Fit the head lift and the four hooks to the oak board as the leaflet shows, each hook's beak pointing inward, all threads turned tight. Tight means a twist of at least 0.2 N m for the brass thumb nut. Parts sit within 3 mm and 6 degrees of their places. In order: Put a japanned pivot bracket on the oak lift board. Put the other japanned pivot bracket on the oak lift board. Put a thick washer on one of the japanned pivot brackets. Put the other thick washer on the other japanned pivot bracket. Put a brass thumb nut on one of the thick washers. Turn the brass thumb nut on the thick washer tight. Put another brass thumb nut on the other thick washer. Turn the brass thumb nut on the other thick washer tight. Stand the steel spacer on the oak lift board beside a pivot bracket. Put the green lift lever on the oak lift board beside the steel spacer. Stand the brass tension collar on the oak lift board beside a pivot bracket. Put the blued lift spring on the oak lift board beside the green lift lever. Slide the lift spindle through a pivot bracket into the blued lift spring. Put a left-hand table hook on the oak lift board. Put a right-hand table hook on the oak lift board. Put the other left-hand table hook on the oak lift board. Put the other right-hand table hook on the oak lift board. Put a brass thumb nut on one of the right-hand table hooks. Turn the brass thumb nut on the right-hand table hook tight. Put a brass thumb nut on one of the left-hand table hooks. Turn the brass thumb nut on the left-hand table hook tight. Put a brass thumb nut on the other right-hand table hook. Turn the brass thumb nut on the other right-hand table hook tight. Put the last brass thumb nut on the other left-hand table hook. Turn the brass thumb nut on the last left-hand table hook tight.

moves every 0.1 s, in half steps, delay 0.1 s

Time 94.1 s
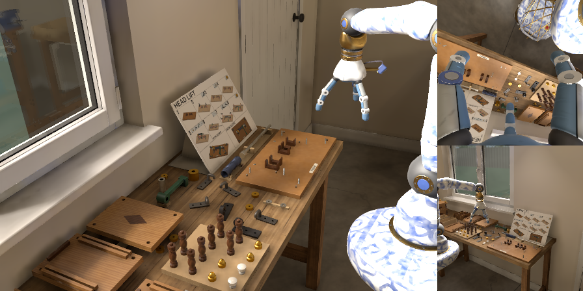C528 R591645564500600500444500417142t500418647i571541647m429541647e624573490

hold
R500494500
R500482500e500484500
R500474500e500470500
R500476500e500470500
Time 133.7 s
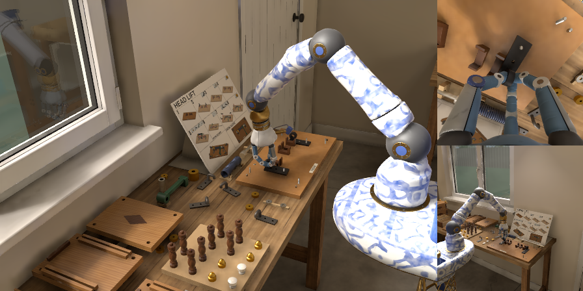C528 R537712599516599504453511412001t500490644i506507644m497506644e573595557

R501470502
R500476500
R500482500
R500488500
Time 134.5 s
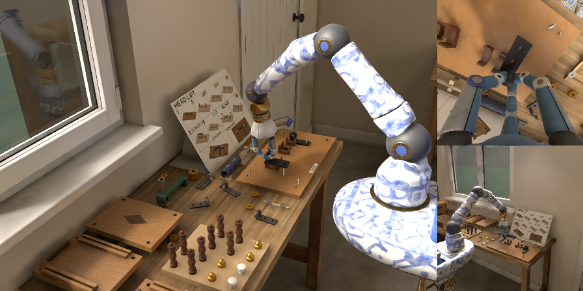C528 R537705599517598504453512413001t500490644i506507644m497506644e575592555

R501498502495500504500
R503498503490500506500
R505500506484500508500
R504502507479500510500
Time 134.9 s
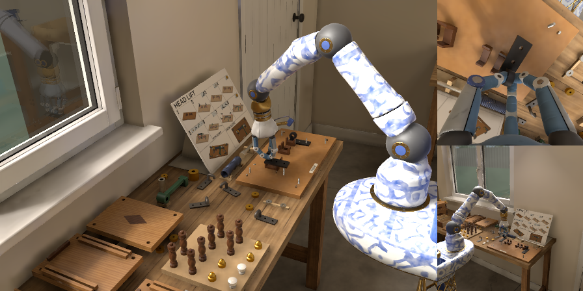C528 R537705599514599499453506412001t500490644i506507644m497506644e576592557

R502500506482500510500
R504500505486500509500
hold
hold
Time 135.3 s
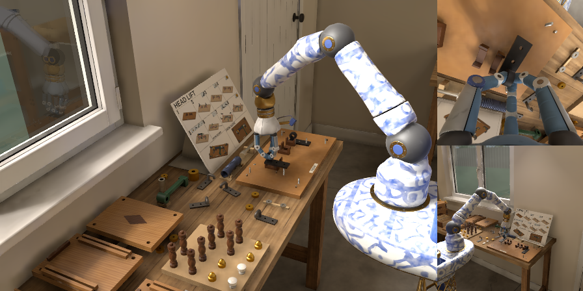C528 R537706600508599488453493412001t500490644i506507644m497506644e580594564

hold
R500500500499500498500
R498504501
R498508501499500498500
R500510500
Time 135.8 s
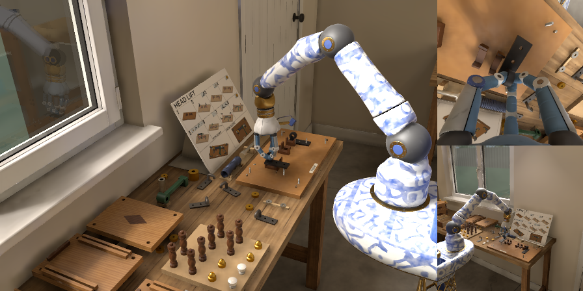C528 R537706600508599486453492412001t500490644i506507644m497506644e580595564

R500510500499500498500
R500510500
R500512500
R500510500
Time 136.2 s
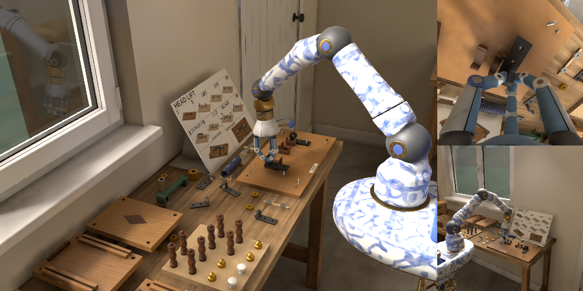C528 R537709600509599485453491412001t500490644i506507644m497506644e579597566

R500510500
R500510500
R500508500
R500508500
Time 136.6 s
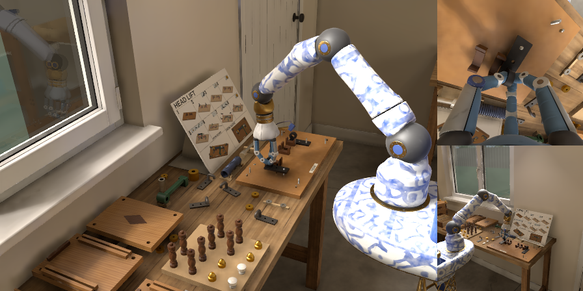C528 R537712600508599486453491412001t500490644i506507644m497506644e578598566

R500510500
R500510500
R500508500
R500508500
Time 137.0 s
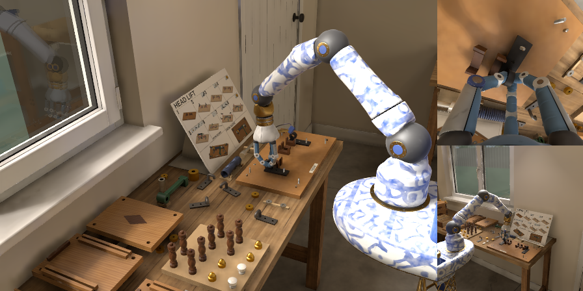C528 R537714600509599485453491412001t500490644i506507644m497506644e578599567

hold
R500498500
hold
hold
hold
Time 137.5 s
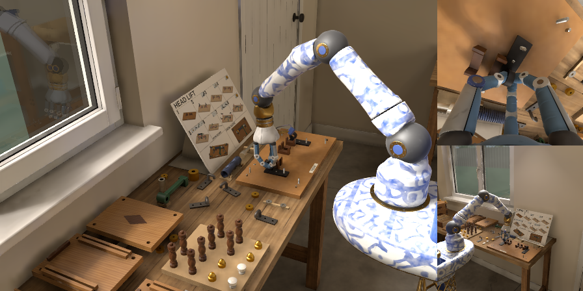C528 R537715600508599486453491412002t500490644i506507644m497506644e577600567

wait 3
R500500500t500523485i474481475m525481475
Rt500509494i489490490m510491490
Rt500493501i507501501m491502501
Rt500489502i513504502m485505502
Rt500488503m485505503
Rt500492502i510503502m488503503
Rt500498501i503501501m495501501
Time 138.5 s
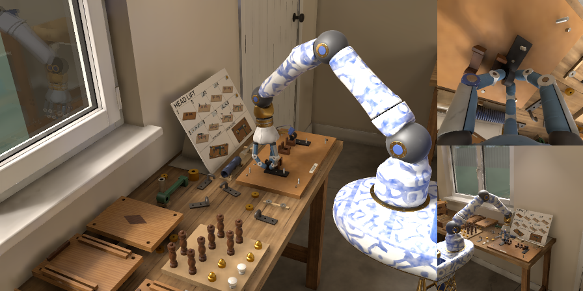C528 R537715600508599486453491412022t500480646i516510646m485510646e577600568

Rm499500500
Rt500501500
Rm501500500
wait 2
R500492500
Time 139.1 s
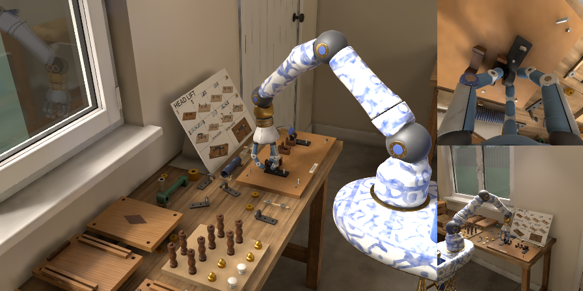C528 R537715600509599486453491412028t500478647i519511647m481511647e577600568

R500482500500502500500
R500464494500504500500
R500448484503510500500
R496440464504522499500
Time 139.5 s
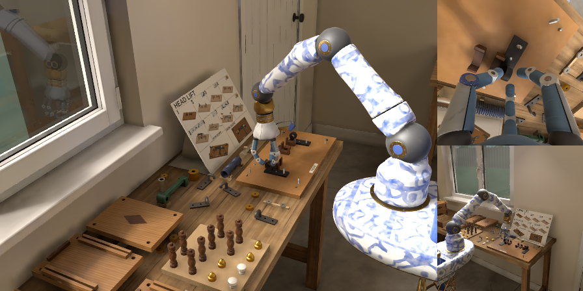C528 R537709600508599486451492414028t500478647i519511647m481511647e579597566

R494442443507538496500t500502500i499499500m501500500
R492456418510554497500t500501500i499500500
R490474401513566500500
R487492391513574500500
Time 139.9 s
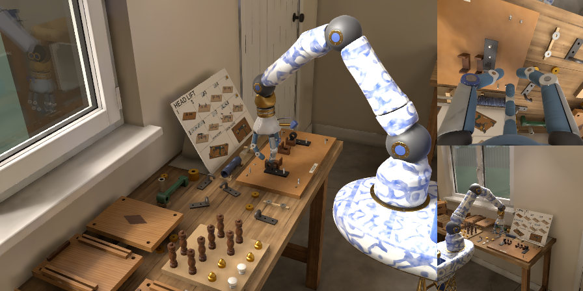C528 R535698585505599491425498434027t500479647i519511647m482511647e582586553

R487510391511574501500
R489532402510566502500
R491548421505554503500
R495556447503538503500
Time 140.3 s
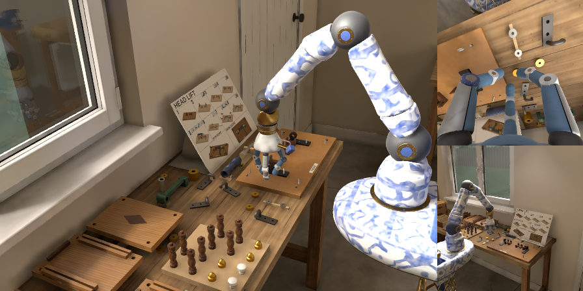C528 R533703563501600499402501481027t500479647i518511647m482511647e581580537

R497558469501524502500
R497542484501512502500
R498524494
R502510499500500500500
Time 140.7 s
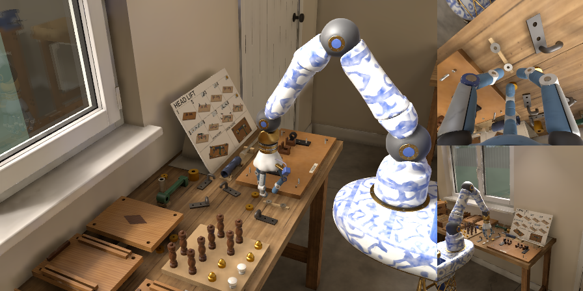C528 R532713557500600500400500496027t500479647i518511647m482511647e575584535

hold
hold
R501506502
R501514502
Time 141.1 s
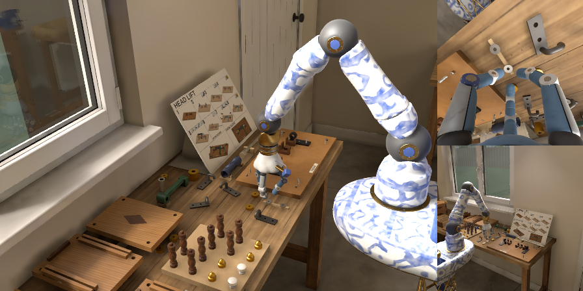C528 R532714557500600500400500496027t500479647i518511647m482511647e574584535

R501524502
R501532502
R500528503
R500520503
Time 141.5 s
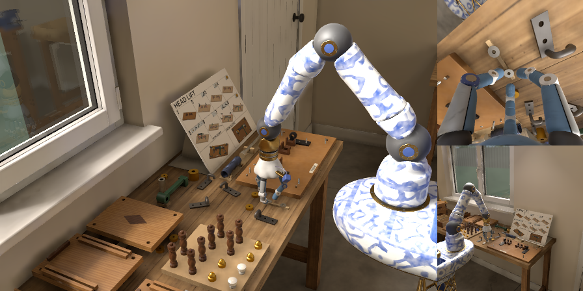C528 R533720557500600500400500496027t500479647i518511647m482511647e571587537

hold
R502502499
Rt500504500i497498500m502498500
Rt500506500i495497500m504497500
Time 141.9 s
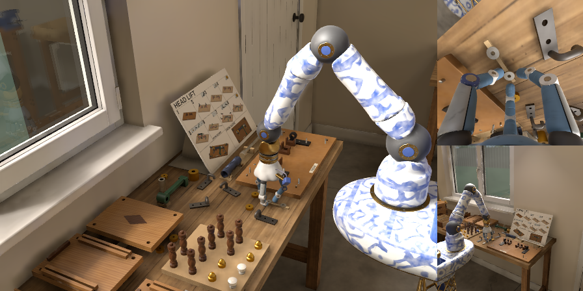C528 R533722557500600500400500496027t500479647i518511647m482511647e569589538

Rt500506500m504497500
Rt500506500i495497500m504497500
Rt500506500i495497500m500501500
Rt500504499i499499499m502500499
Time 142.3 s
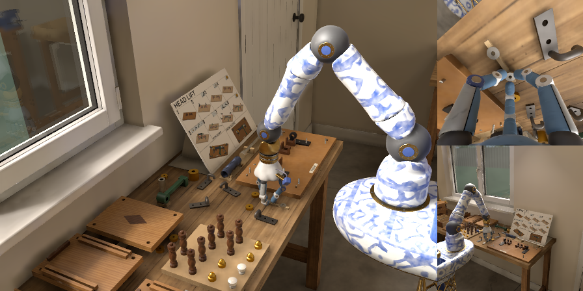C528 R533722557500600500400500496015t500485648i513508647m485508647e569589538

Rt500505497i496497497m505498498
Rt500507496i494496496m507496497
Rm507496497
Ri496498499m505497498
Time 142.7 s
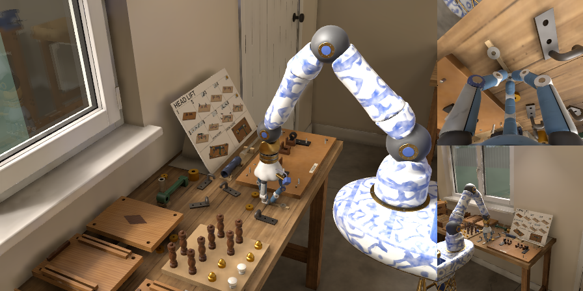C528 R533722557500600500400500496010t500486647i510505645m489507645e569588538

Ri496498498m504498498
hold
hold
R500492500
R501482502500502500500
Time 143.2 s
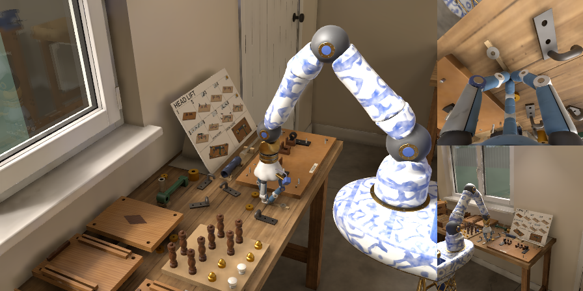C528 R533722557500600500400500496006t500490645i509505645m489506645e569588537

R506462510500508500500t500501499i498500499m502499499
R512448524500518500500
R524446548500536500500t500501500
R535454570499552498500i498499499m503499499
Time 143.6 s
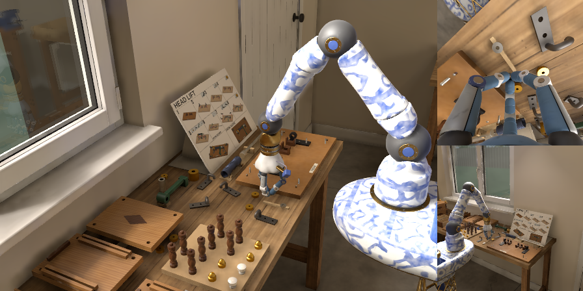C528 R534714560500600500400500503006t500490645i509505645m489506645e574584536

R546472592499568498500
R555490606500580500500m502499499
R556496610500582500500m503499499e499512533
R557498612500584500500t500502499
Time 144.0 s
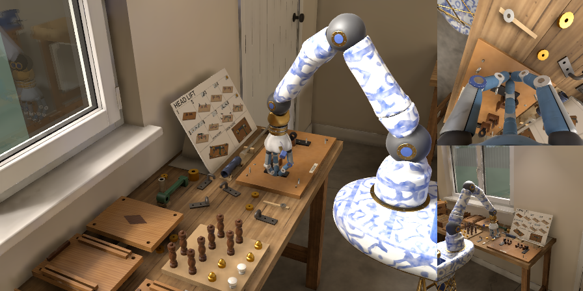C528 R543707579500600500414500551006t500490646i509505645m489506645e580582541

R555498613502584499500i497498498m504498498
R558500613502584499500
R558500613500584500500t500503499
R557498612501584502500i497498499
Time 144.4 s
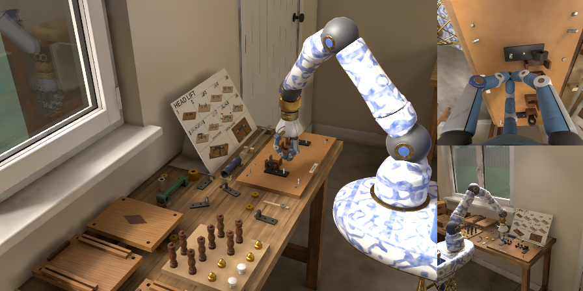C528 R556707604500600499462501593006t500490646i509505645m489506645e578587550

R557498612503584500500
R557498609502584499500
R556500607502582499500
R553502604502580499500
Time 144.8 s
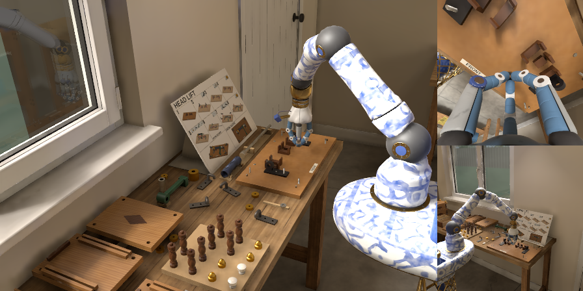C528 R569707628500600499526501596005t500490646i509505645m490506645e577596563

R545508588503566500500
R534514565503548500500
R519514539501528502500
R508514516501514502500
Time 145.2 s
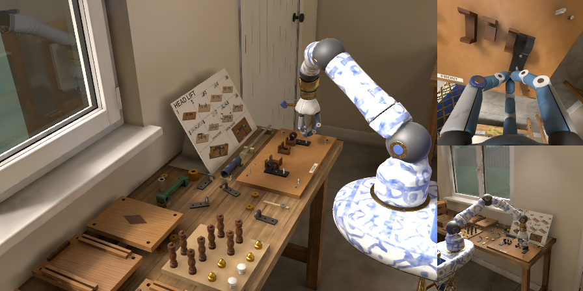C528 R579709648500600499570500571005t500490646i509505645m490506645e578608576

R503508503t500502499i498499499m503498499
Rt500501499i499499499m502499499
hold
hold
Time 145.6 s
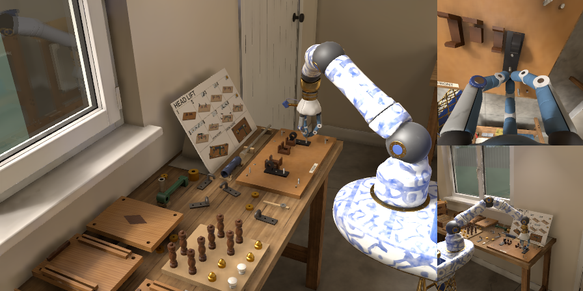C528 R580710650500600500574500567005t500490646i509505645m490506646e578610578

R498500501
R498502501
R498506501500500497500
R497508503
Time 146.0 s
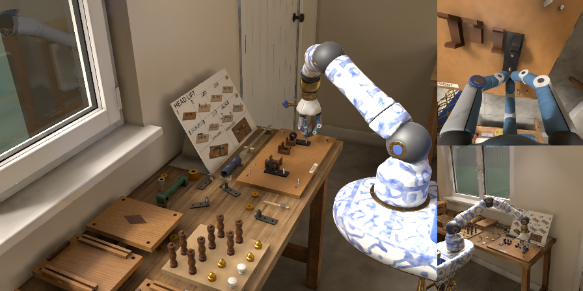C528 R579711650500600500574500567006t500490646i509505645m490506645e578611578

R497508503
R498510501
R500510500
R500510500
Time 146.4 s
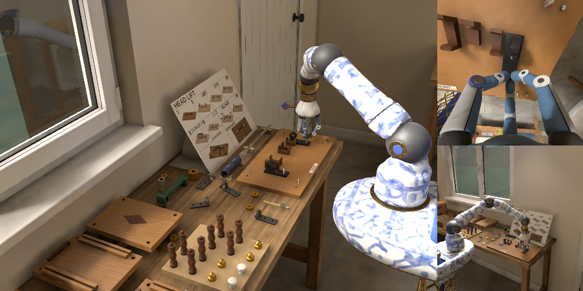C528 R579712651501600500574499567006t500490646i509505645m490506645e577612578

R500510500
R500510500
R500510500
R500512500
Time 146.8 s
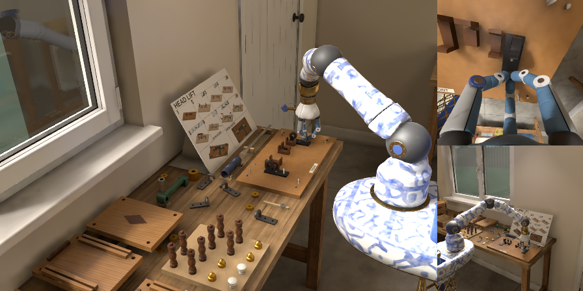C528 R579715651501600500574499567006t500490646i509505645m490506645e577613579

R500512500
R500508500
R500504500
hold
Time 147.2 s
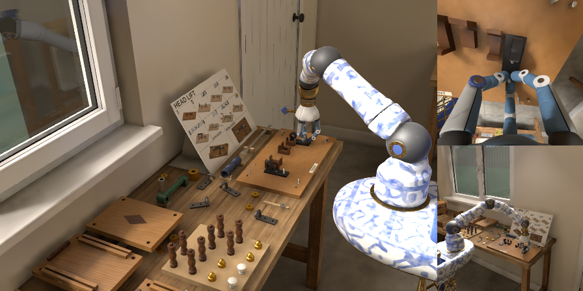C528 R579717651501600500574499567006t500490646i509505645m490506645e577615579

Rt500502499i498499499
Ri497499499m503498499
Ri498499499m502498499
Rt500497500i502501500m499500500
Rt500492501i507504501m494503501
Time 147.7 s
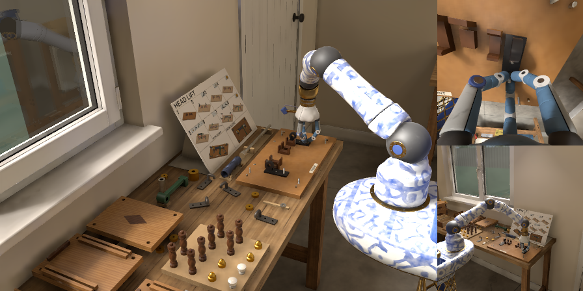C528 R579717651501600500574499567006t500490645i509505645m490506646e577615579

Rt500490501i509505502m492505501
Rt500491501
Rt500496500
Ri502501500
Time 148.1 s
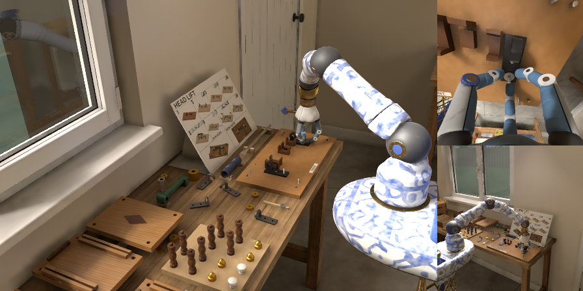C528 R579717651501600500574499567024t500479646i517510647m483510646e577615580

hold
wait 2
R500492500
R500480497
R496468485500498500500
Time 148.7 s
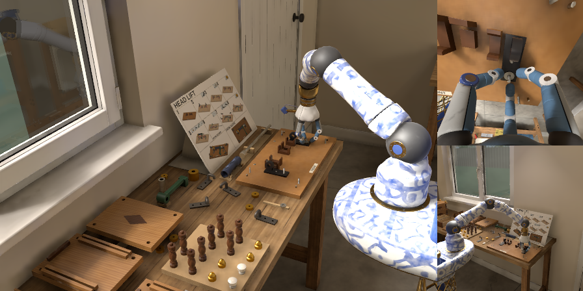C528 R579716651501600500574499567026t500479646i518510647m482511647e577614579

R488460471500496500500e489466468
R481464443500494500500e482454450
R470474418500492500500
R464486397499490498500
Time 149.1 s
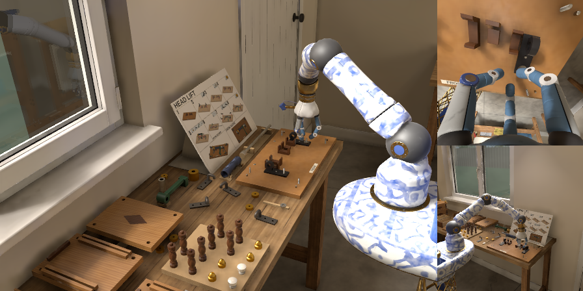C528 R576709641501600501572499570026t500479646i518510647m482511647e575607572

R459496383499488498500
R457500377497488500500
R457500377497488500500
R458500378497488500500
